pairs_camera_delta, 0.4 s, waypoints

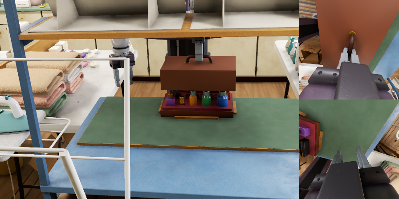R -107 -72 1642, 6 91 40, -93 20 -32, 45. L 204 -175 1617, 6 92 40, -19 40 -90, 13. Base. Camera 750, -6 -91 -40

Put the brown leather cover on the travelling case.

R: position x=+0 y=+0 z=+0 | L: position x=-8 y=+4 z=+6 rotation rx=+0.4 ry=-1.9 rz=-0.7 grip=-13 | base forward=+0 left=+0 turn_left=+0.0
